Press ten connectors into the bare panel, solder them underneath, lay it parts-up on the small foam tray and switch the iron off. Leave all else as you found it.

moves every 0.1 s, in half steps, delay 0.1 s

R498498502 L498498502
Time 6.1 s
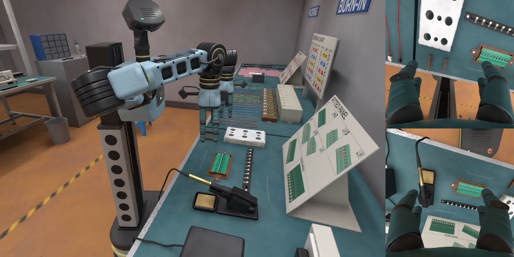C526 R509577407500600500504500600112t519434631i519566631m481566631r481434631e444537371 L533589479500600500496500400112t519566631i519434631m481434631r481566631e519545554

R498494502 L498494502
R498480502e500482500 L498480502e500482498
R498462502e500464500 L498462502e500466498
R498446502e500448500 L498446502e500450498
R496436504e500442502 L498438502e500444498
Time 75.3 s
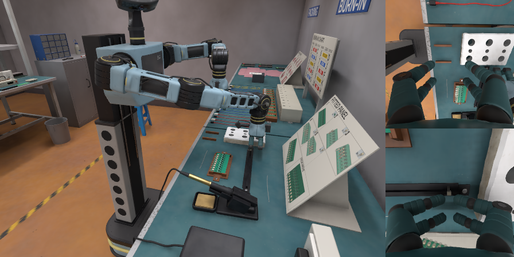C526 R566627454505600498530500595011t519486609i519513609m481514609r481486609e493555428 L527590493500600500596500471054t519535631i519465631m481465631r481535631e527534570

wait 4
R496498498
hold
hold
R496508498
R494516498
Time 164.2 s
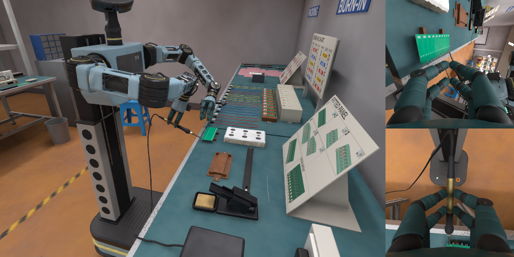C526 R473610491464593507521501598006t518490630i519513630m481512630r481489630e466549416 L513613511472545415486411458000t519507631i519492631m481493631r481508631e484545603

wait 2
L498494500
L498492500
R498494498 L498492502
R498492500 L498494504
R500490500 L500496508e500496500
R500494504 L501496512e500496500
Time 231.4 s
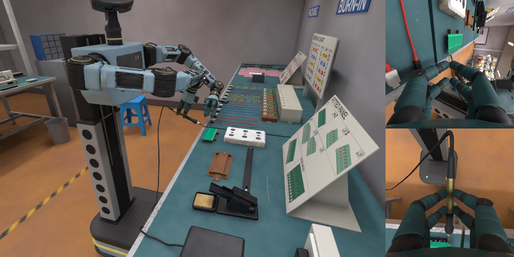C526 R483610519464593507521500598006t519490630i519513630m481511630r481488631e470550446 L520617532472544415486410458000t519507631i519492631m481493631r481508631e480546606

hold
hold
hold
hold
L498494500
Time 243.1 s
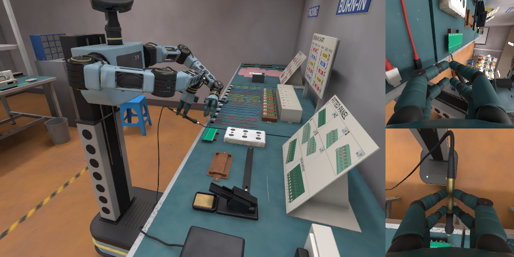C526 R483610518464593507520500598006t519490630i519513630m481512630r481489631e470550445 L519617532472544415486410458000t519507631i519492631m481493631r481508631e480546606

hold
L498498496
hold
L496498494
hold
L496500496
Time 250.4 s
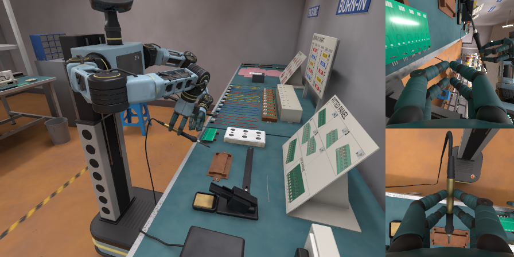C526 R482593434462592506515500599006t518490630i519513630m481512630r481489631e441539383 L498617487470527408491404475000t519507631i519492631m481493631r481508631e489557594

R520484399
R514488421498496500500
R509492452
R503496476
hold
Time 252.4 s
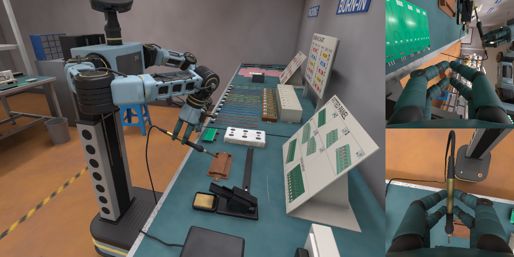C526 R485592421462592504513501599006t518490630i519513630m481512630r481489631e439539382 L499616489471529409491404473000t519507631i519492631m481493631r481508631e489554596

R472516613 L537466546514502495500
R470516614502504498500 L539466548516500495500
R469516616502506500500 L539470546516500495500
R471516617502506500500 L538476544516500495500
R471518617502506500500e551512549 L528498534
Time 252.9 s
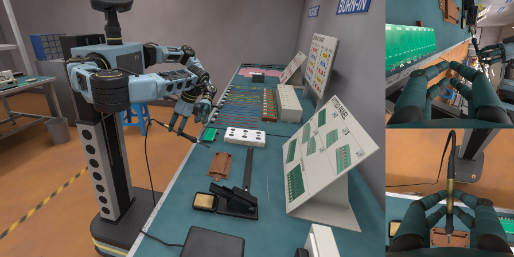C526 R479596446463593505516501599006t518490630i519513630m481512630r481489631e448541388 L508610500472540413487408462000t519507631i519492631m481493631r481508631e486545600

R471518617e553508555 L519518521508500498500
R469518616502504498500 L507534510
R471516617502504498500 L502536504
R474518609502506498500 L498524502
R480520599
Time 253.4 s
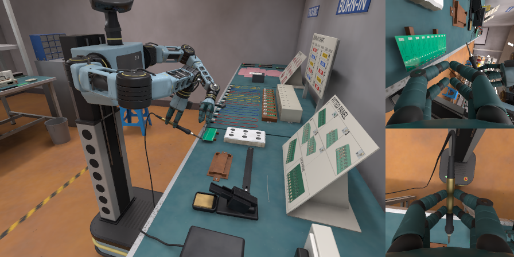C526 R473600472463593506519501598006t518490630i519513630m481512630r481489631e459544402 L511615504472544415486410458000t519507631i519492631m481493631r481508631e487546599

R492526580
R503530562 L498498498
R514534545
R516532535
R513522521
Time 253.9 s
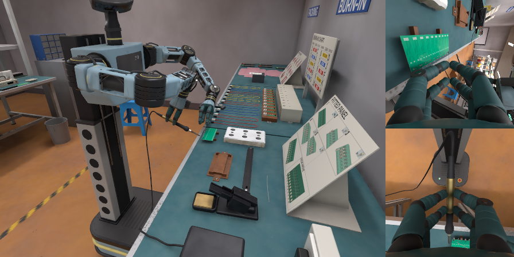C526 R473606488463593507520501598006t518490630i519513630m481512630r481489631e465548414 L511615504472544415486410458000t519507631i519492631m481493631r481508631e487547599

R505510510
hold
hold
hold
hold
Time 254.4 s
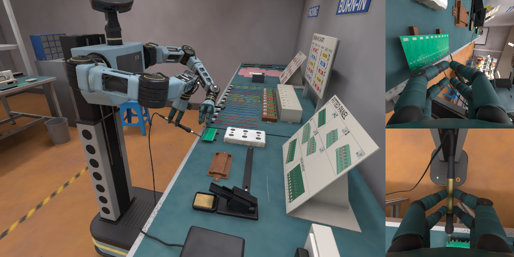C526 R474609490464593507520500598006t518490630i519513630m481512630r481489631e466549415 L511615504472544415486410458000t519507631i519492631m481493631r481508631e487547599

hold
R498498496
hold
hold
hold
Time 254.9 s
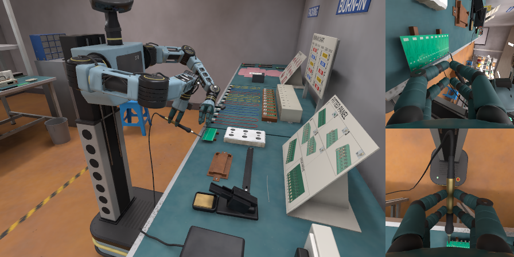C526 R474609489464593507520500598006t518490630i519513630m481512630r481489631e466549415 L511615504472544415486410458000t519507631i519492631m481493631r481508631e487547599

hold
R496502500e502496504 L496500496
R496504500t501526484i499464476m499464475e502496504 L494502494
R496506500 L492504492
R496504500 L492506492
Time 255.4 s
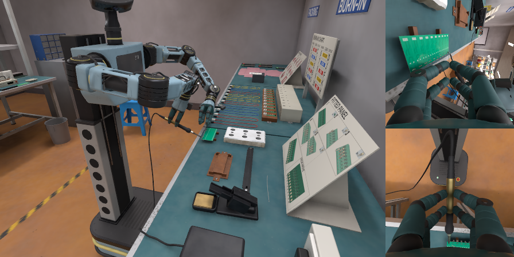C526 R474609490464593507520500598006t518490630i519513630m481512630r481489631e466548415 L511616503472544415486410458000t519507631i519492631m481493631r481508631e488547599

R496504500
L498504498
R498502500 L500506502
L500506502
hold
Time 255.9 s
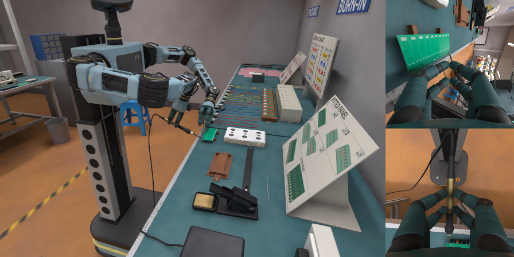C526 R474610490464593507520500598006t519490630i519513630m481512630r481489631e466549415 L511617503472544415486410458000t519507631i519492631m481493631r481508631e488547598

R498500498
hold
hold
hold
hold
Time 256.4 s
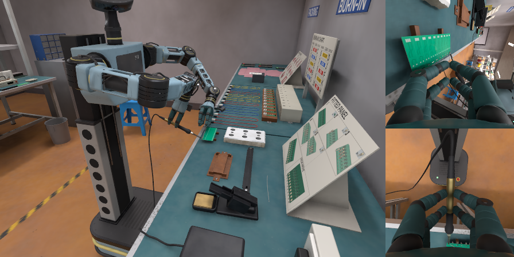C526 R474610490464593507520500598006t519490630i519513630m481512630r481489631e466549415 L511617503472544415486410458000t519507631i519492631m481493631r481508631e488547598

L496498498
L496498496
L496500494
L496500494
hold
hold
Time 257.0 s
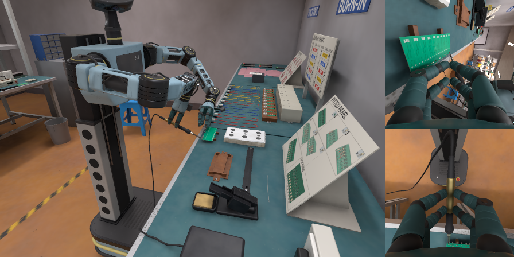C526 R474610490464593507520500598006t519490630i519513630m481512630r481489631e466549415 L511618502472544415486410458000t519507631i519492631m481493631r481508631e488548598

L496498498
hold
hold
hold
hold
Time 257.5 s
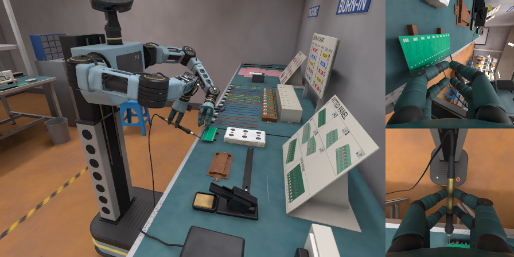C526 R474610490464593507521500598006t519490630i519513630m481512630r481489631e466549415 L510618502472544415486410458000t519507631i519492631m481493631r481508631e488548598

hold
hold
hold
hold
hold
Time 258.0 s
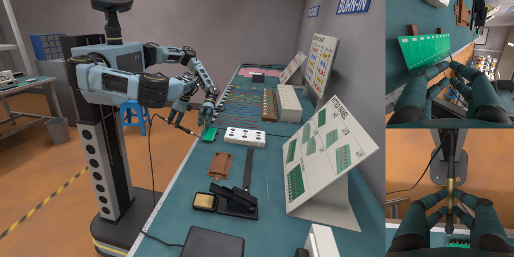C526 R474610490464593507520500598006t519490630i519513630m481512630r481489631e466549415 L510618502472544415486410458000t519507631i519492631m481493631r481508631e488548598

hold
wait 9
L498494500
L498492500
R498496500 L498492500
R498492500
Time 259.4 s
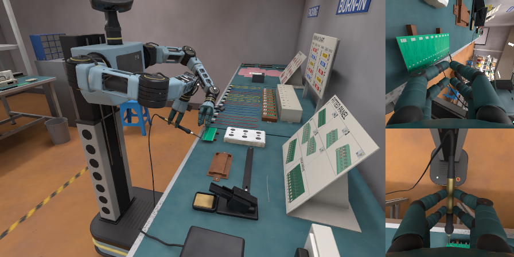C526 R474610490464593507520500598006t519490630i519513630m481512630r481489631e466549415 L510617502472544415486410458000t519507631i519492631m481493631r481508631e488547598

R498492498 L498496502
R496494498 L500496504
R496496498
R496496498 L498496502
R498496498 L498496502
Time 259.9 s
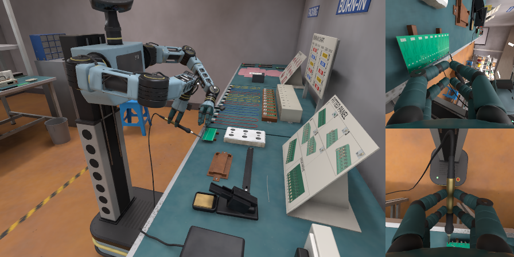C526 R474609490464593507520500598006t519490630i519513630m481512630r481489631e466548415 L511616503472544415486410458000t519507631i519492631m481493631r481508631e488547599

hold
hold
hold
R487476485
R478456467 L498496498
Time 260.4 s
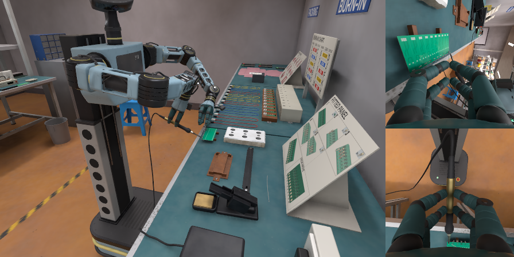C526 R474608489464593507520500598006t519490630i519513630m481512630r481489631e465548414 L511616503472544415486410458000t519507631i519492631m481493631r481508631e487547599

R480446437 L496482498
R491450411500498500500 L494468498
R506460390500496502500e454476421 L484468495492500502500
R519472381e450476425 L472482492486500503500
R525480377500496502500 L459508490480502507500e498520500
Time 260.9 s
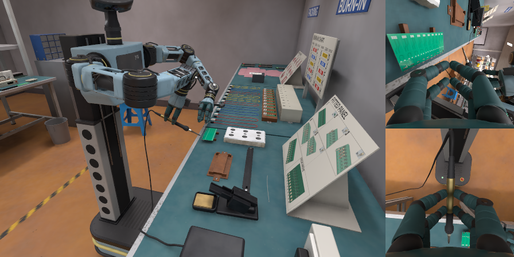C526 R473598470464593508519499598006t519490630i519513630m481512630r481489631e457543398 L509611502472541413487409461000t519507631i519492631m481493631r481508631e486546601

R527482375498496502500 L455530487475500509500
R527482375498494502500 L457538488478500507500
R527482373498494502500 L465534490482500505500
R527482375 L478520495
R525482375498496502500
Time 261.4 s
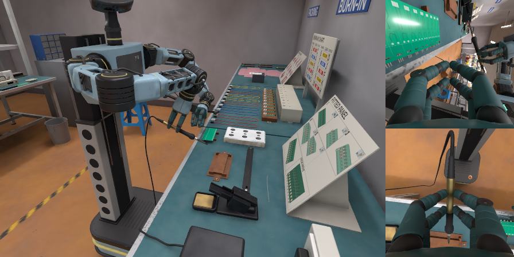C526 R480594442463593507516499599006t519490630i519513630m481512630r481489631e445541386 L501618500470526408492404475000t519507631i519492631m481493631r481508631e486553599

R525484377498494502500 L494500500
R525484381e471488480
R522486397498496500500e477488485
R517488419498496500500e486492491
R509492450e492496496
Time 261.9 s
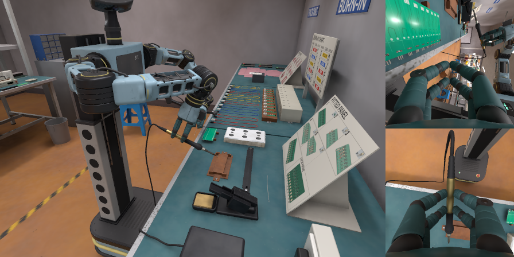C526 R485591418462592506513499599006t519490630i519513630m481512630r481489631e438539381 L500618500470526408491403475000t519507631i519492631m481493631r481508631e486553599

Re500498500
hold
hold
hold
hold
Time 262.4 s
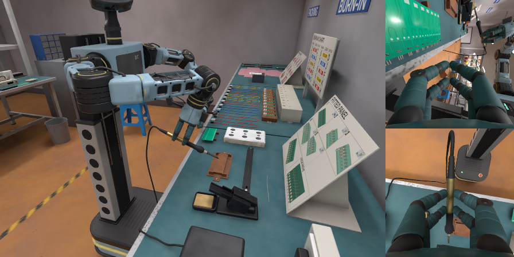C526 R486591415462592505512500599006t519490630i519513630m481512630r481489631e437538381 L500618500470526408492403475000t519507631i519492631m481493631r481508631e486553599

hold
hold
hold
L498500498
L493500484
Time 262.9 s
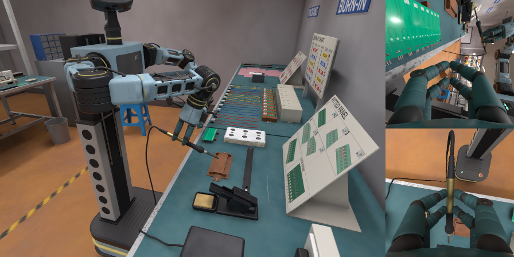C526 R486591415462592504512500599006t519490630i519513630m481512630r481489631e437538381 L500618500470526408491403475000t519507631i519492631m481493631r481508631e486553599

L488500465
L483498445
L480498433
L478498427
L478498427
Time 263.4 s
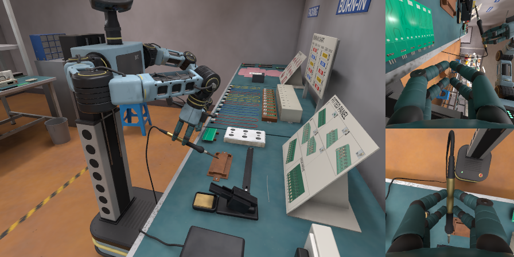C526 R486591415462592504512500599006t519490630i519513630m481512630r481489631e437538381 L497618488470526408492403475000t519507631i519492631m481493631r481508631e490556594

L480498435
L483498447
L488498469
hold
L498500498
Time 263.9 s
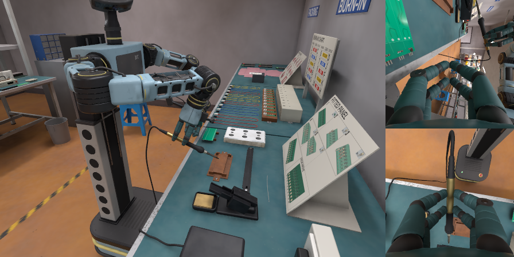C526 R486591415462592505512500599006t519490630i519513630m481512630r481489631e437538381 L494618477470526408491404475000t519507631i519492631m481493631r481508631e493559588

hold
hold
hold
hold
hold
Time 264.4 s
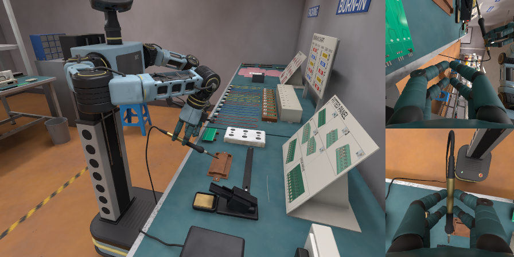C526 R486591415462592505512500599006t519490630i519513630m481512630r481489631e437538381 L494618477470526408491404475000t519507631i519492631m481493631r481508631e493559588

hold
hold
R499498478500502500500
R501496452500506500500 L498500502
R500492424500508500500
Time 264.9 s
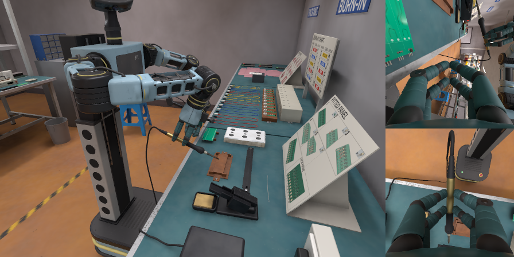C526 R486591412462592505514500599006t519490630i519513630m481512630r481489631e436538380 L494618477470526408491403475000t519507631i519492631m481493631r481508631e493559588

R501490406500510502500
R500490398500510502500
R502492400500510502500
R501492414500508500500
R500492434498506500500e498490500
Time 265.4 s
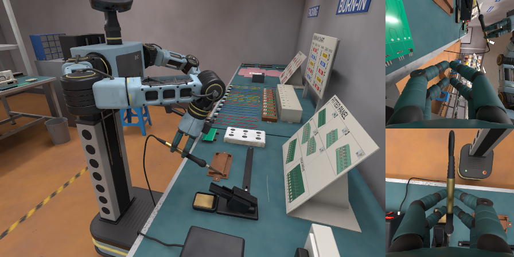C526 R487589391461592509521499598006t519490630i519513630m481512630r481489631e432539378 L494618477470526408491404475000t519507631i519492631m481493631r481508631e493559588

R498494460 Le504496496
hold
hold
hold
hold
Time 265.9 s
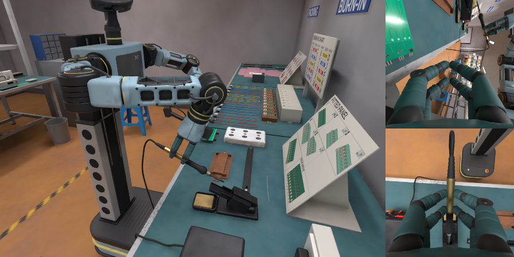C526 R487588385461592509523500597006t519490630i519513630m481512630r481489631e431537378 L494618477470526408492404475000t519507631i519492631m481493631r481508631e493559588

hold
hold
R500498504
hold
hold
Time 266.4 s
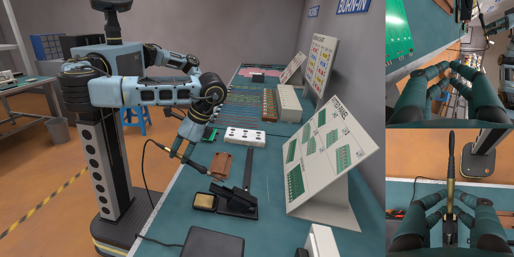C526 R487588386461592509522500597006t519490630i519513630m481512630r481489631e431537378 L494618477470526408491404475000t519507631i519492631m481493631r481508631e493559588

hold
hold
R506512500502498504500
R514526497502496508500
R520536495502496508500 L500498502
R522536495502498506500
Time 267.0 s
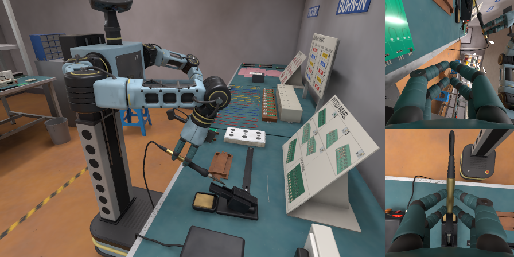C526 R489592385458590509521500598006t519490630i519513630m481512630r481489631e436538380 L494618477470526408491404475000t519507631i519492631m481493631r481508631e493559588

R522526495
R522520497
R522520497496500494500
R520526497497500488500
R518526495497500486500
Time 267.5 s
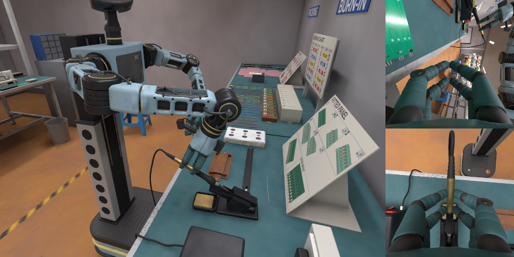C526 R495598384459591509521500598006t519490630i519513630m481512630r481489631e441541383 L494618478470526408491404475000t519507631i519492631m481493631r481508631e493559588

R516522495497500486500
R516520497497500488500
R516520497497500488500
R522522497497500488500
R526524493497500488500
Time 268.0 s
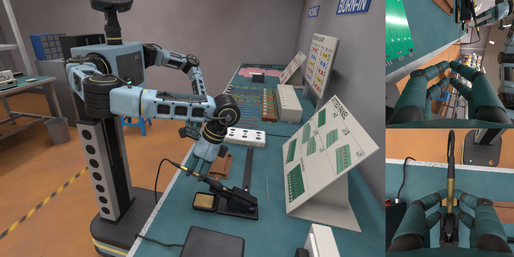C526 R499604383467594507521500598006t519490630i519513630m481512630r481489631e441543383 L494618478470526408491404475000t519507631i519492631m481493631r481508631e493559588

R526522493497500488500
R522518495497500490500
R516512499498500492500
R510506499t500520489i500471483m500471482r500528484
Rt500507497i500489496m500489496r500510496
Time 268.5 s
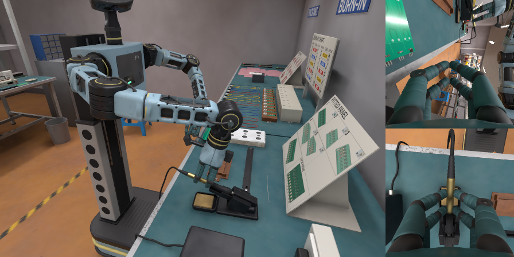C526 R505608381474596506521500598006t519490630i519513630m481512630r481489631e443544385 L494618478470526408491404475000t519507631i519492631m481493631r481508631e493559588

R502502500t500499500i500501500m500501500r500499500
Rt500497500i500503500m500503500r500497500
Rt500496500i500505500m500505500r500495500
Rt500487500i500513500m500512500r500487500
Ri500511500m500514500r500486500
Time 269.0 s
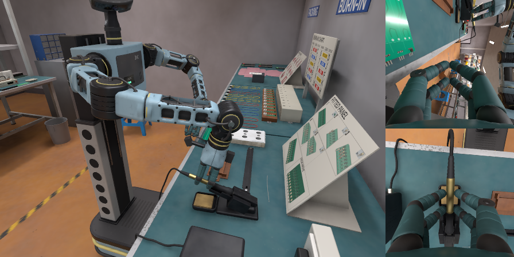C526 R505608381474596506521500598019t519483631i519519631m481517631r481484630e444544385 L494618478470526408491404475000t519507631i519492631m481493631r481508631e493559588

Ri500506500r500485500
Rm500503500r500493500
Rm500499500r500500501
Rr500503500
Rr500503500
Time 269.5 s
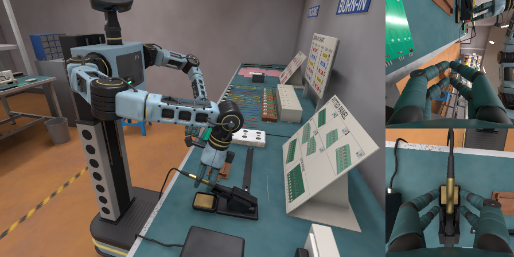C526 R505608381474596506521500598034t519475631i519525631m481526631r481473631e443544385 L494618478470526408491404475000t519507631i519492631m481493631r481508631e493559588

Rr500502500
hold
hold
hold
R500486500
